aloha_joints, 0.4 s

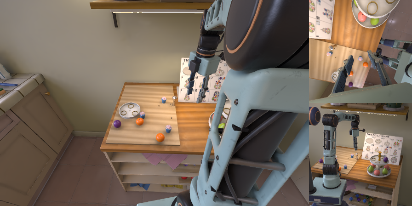R joints -8 6 -27 101 3 73 51, 427 -128 258, 1 -1 -100, -95 -32 0, 56. Torso joints 327. Base. Camera 2 122 620, 73 -11 -67, -15 -99 0
[-0.132, 0.110, -0.477, 1.765, 0.044, 1.270, 0.891, 0.40, 0.327, 0.000, 0.000, 0.000]

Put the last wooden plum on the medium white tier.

[-0.252, 0.131, -0.359, 1.827, 0.044, 1.186, 0.921, 0.40, 0.327, 0.000, 0.000, 0.000]
